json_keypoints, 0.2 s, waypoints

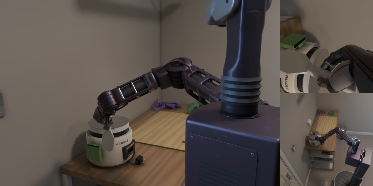R 640 -190 252, 18 -73 -66, 96 26 -3, 16, tips 13 26 104, 20 56 105, 5 55 105, -9 36 47, -18 35 43. Base. Camera -94 417 588, 66 -72 -22, -74 -67 -3
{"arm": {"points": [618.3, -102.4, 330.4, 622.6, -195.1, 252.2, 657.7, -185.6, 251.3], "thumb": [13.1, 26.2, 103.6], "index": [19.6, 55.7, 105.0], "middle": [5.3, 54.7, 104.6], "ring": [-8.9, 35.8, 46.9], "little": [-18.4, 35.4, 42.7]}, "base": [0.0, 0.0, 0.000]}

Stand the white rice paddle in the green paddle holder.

{"arm": {"points": [629.6, -89.4, 336.3, 644.2, -188.3, 269.1, 665.2, -181.9, 267.8], "thumb": [14.8, 51.5, 92.5], "index": [18.0, 43.5, 101.0], "middle": [4.4, 40.4, 98.3], "ring": [-8.6, 35.6, 47.0], "little": [-17.9, 35.0, 42.7]}, "base": [0.1, 0.6, 0.000]}
